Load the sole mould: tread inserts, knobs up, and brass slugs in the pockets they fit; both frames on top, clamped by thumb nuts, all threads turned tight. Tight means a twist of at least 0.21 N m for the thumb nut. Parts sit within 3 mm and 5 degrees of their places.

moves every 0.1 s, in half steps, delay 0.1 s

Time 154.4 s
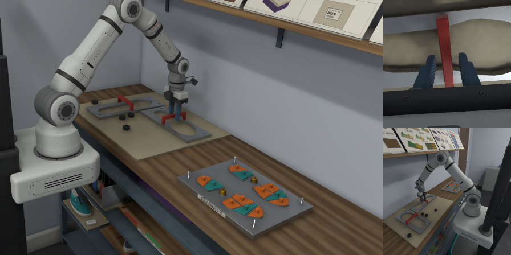C525 R499683673500600500562500422034e450563622

hold
hold
hold
hold
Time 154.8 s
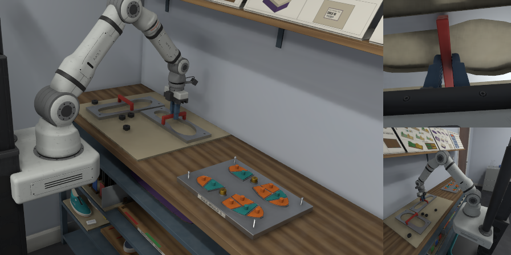C525 R499683673500600500562500422014e451563622

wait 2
R500476500
R501452498
R508422486
R518408467
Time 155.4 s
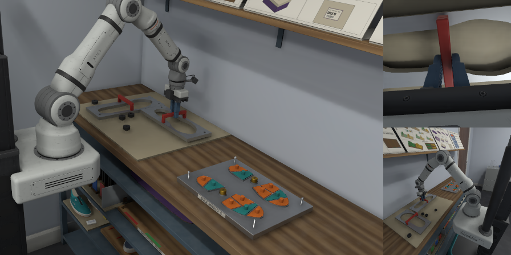C525 R499679673500600500562500422014e449561621

R539418437
R553440411
R562466393
R567478389
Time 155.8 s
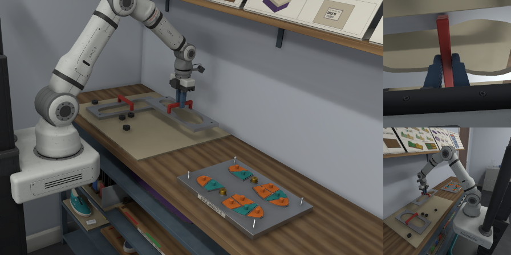C525 R506665662500600500562500422014e447555611

R567488389
R567492389
R565494387
R566494386
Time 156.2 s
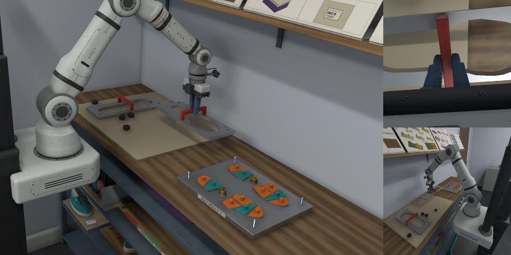C525 R520663640500600500562500422014e452554601

R566494386
R568494387
R567494389
R567494389
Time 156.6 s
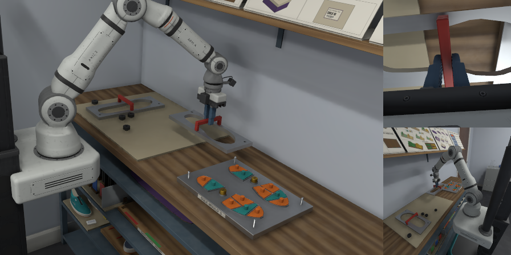C525 R534663618499600500562500422014e458556592

R567494389
R568494387501502498500
R567494389
R567496389
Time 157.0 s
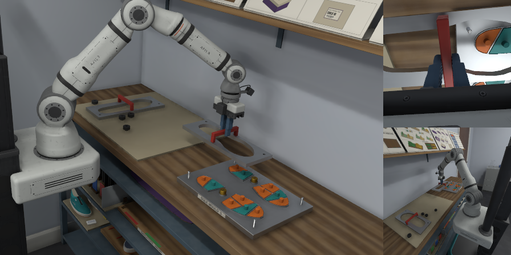C525 R548663595499600500562501422014e467560583

R567496389
R567498389
R565504392
R558510402
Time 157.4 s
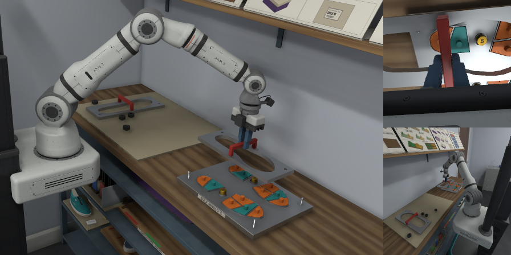C525 R562663573499600501562501422014e476569573

R544518426498502499500
R527520453
R512512481
R503500495
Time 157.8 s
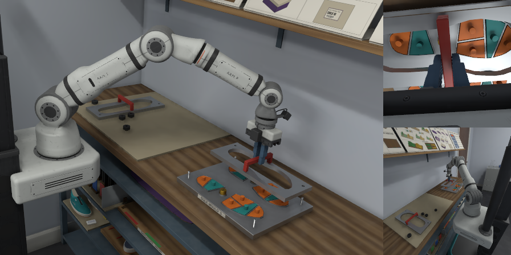C525 R572668557500600500561500421014e484579566

hold
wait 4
R497492501
hold
hold
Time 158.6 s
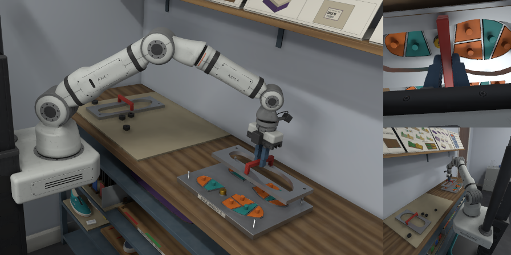C525 R572668557500600500561500421014e485580565

hold
R498504499
R498516499500498500500
R498520499
R498512499
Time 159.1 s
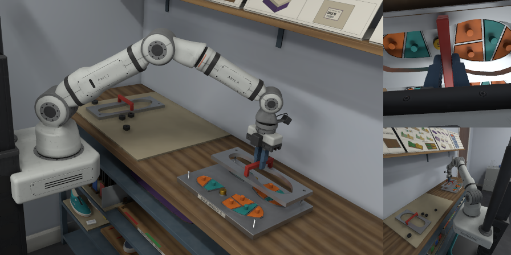C525 R572671557500600500562500422014e485580565

R497506501
R497504501
R499504502
R500504500
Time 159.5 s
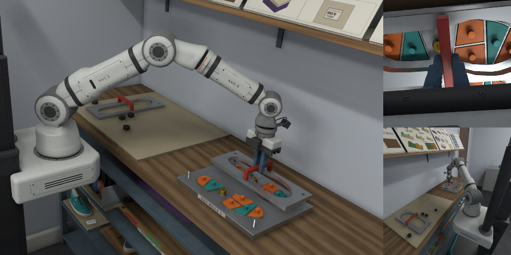C525 R572674557500600500562500421014e486581565

R498500499
hold
hold
hold
hold
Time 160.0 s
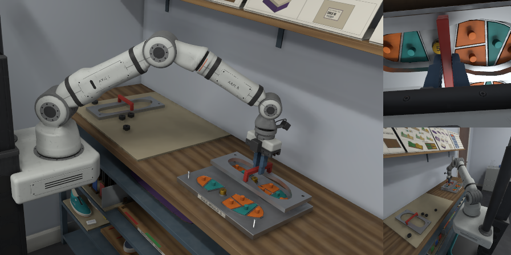C525 R572675557500600500562500421014e486582565

R498498499
R498506499
R497512501
R499512502
R499510502
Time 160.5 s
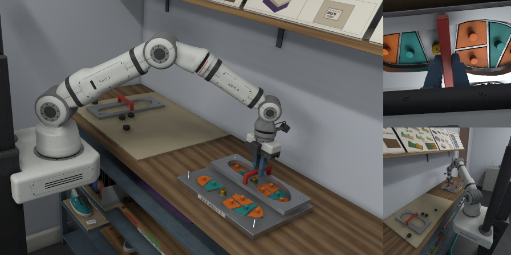C525 R572678557500600500562500421014e487583565

R498508499
R498502499
hold
hold
R498502499500500500512
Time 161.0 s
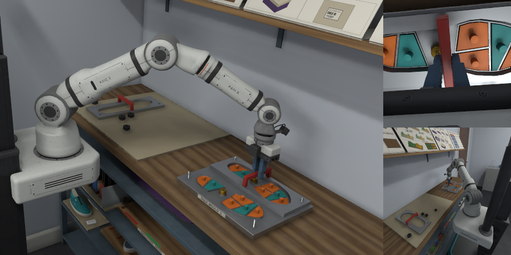C525 R572680557500600500562500421014e487584565

hold
hold
hold
hold
R499500502
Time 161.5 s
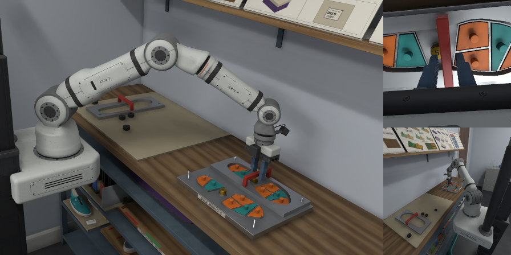C525 R572680556500600500562500421026e488584565

hold
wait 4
R501500498
hold
hold
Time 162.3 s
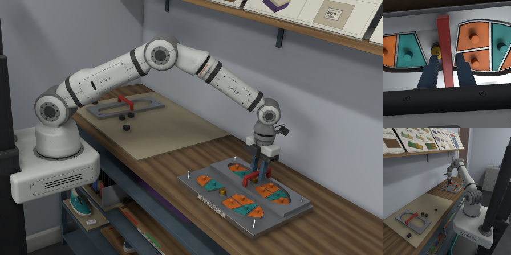C525 R572680556500600500562500421026e488584565

hold
R499478502
R493458507500500500508
R474446531501496498500
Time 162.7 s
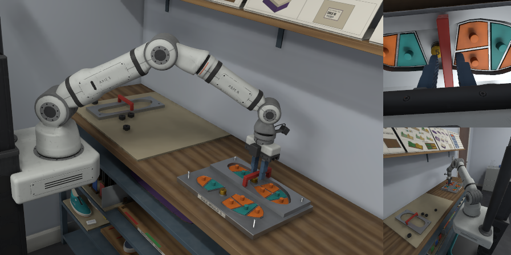C525 R572678557500600500562500421026e487584565

R452452558500490500500
R433464581500480500500
R422478595500474500500
R417488599500470500500
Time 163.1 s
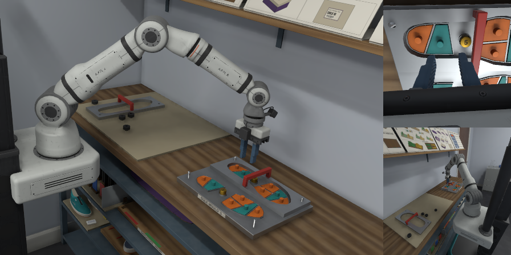C525 R562670569501600500569499428034e479572570

R414494600501470503500
R414498600501470503500
R416500601502470501500
R416498601500468500500
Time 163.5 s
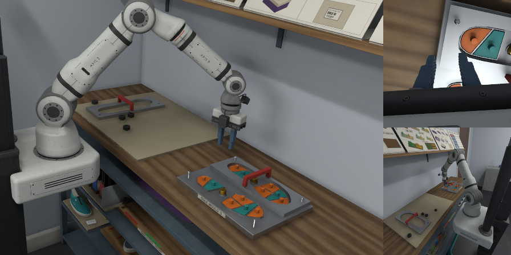C525 R542669591500600500584500446034e465559582

R416498601500468500500
R416500601502470501500
R416500601502470501500
R416500601502470501500
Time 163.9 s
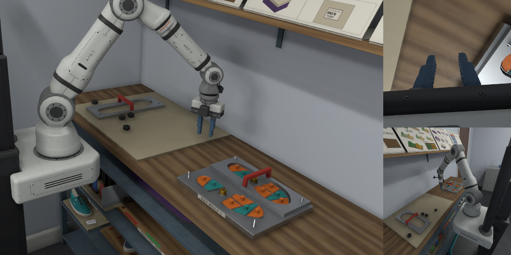C525 R527669609501600500593499463034e457554588

R416498601500470500500
R416498601499470502500
R416500601501468503500
R419500600502468501500
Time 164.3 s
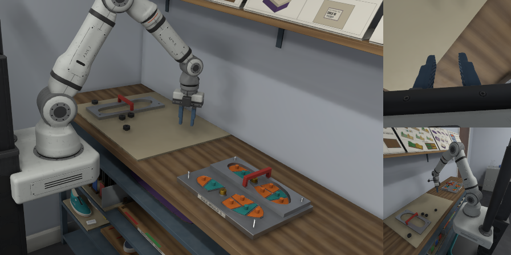C525 R509668629500600499599499484034e447550595

R419500600502470501500
R418498602502470501500
R416500601502470501500
R416500601502470501500
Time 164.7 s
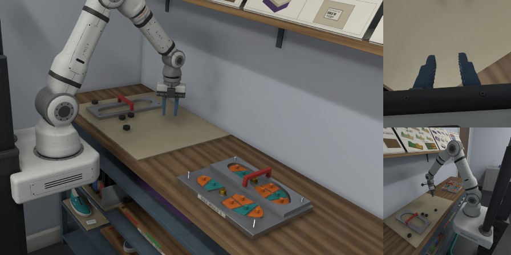C525 R492668649500600500600500506034e439549603

R416500601500470500500
R418500602500470500500
R418500602502470501500
R418498602501470503500
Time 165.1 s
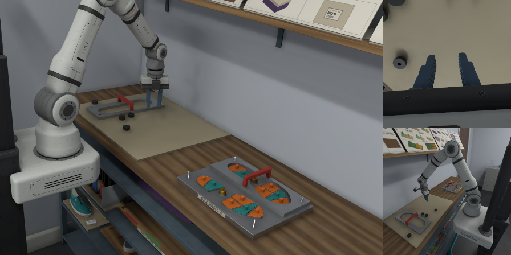C525 R475669669501600499596499527034e433549611

R418500602501468503500
R418502605502468501500
R418504602502470501500
R420506599502472501500
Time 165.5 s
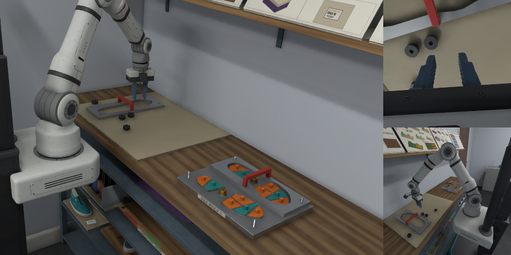C525 R457669689500600500588500547034e427552621

R427514591500474500500
R445520569502482501500
R464524546502490501500
R485516521
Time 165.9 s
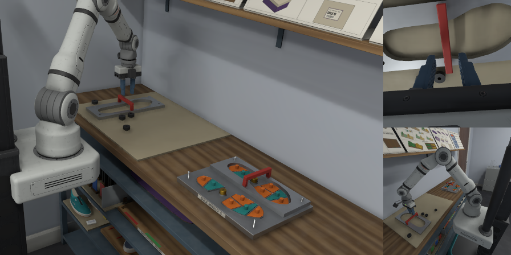C525 R444672705500600500580500560034e422558632

R495506508
hold
hold
hold
R501522498500498500500
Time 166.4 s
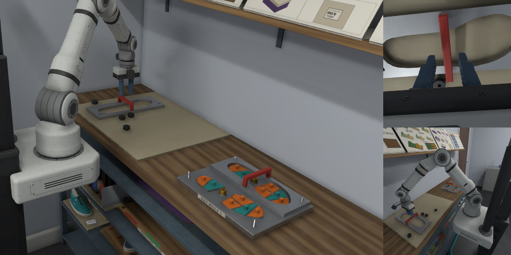C525 R442673707500600500579500561034e422559635

R499542497
R499550497
R500538500
R500522500
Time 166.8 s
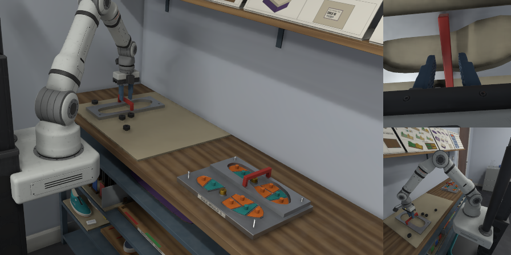C525 R442680707500600500579500562034e423562637

hold
hold
R500498500500500500466
hold
